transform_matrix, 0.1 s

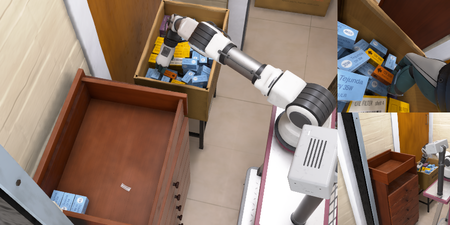R 865 -446 608, 17 -4 -98, 21 98 0, 23, tips 15 20 125, 15 73 125, 6 43 74, -10 40 66. Camera 468 647 2175, 18 -48 -86, -97 -25 -6
matrix: -0.964 0.207 0.169 0.865 0.204 0.978 -0.036 -0.446 -0.173 0.000 -0.985 0.608; gripper: 0.023; thumb: 0.015 0.020 0.125; index: 0.015 0.073 0.125; middle: 0.006 0.043 0.074; ring: -0.010 0.040 0.066

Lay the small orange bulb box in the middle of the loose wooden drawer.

matrix: -0.963 0.208 0.169 0.865 0.205 0.978 -0.036 -0.446 -0.173 0.000 -0.985 0.606; thumb: 0.016 0.020 0.124; index: 0.015 0.073 0.126
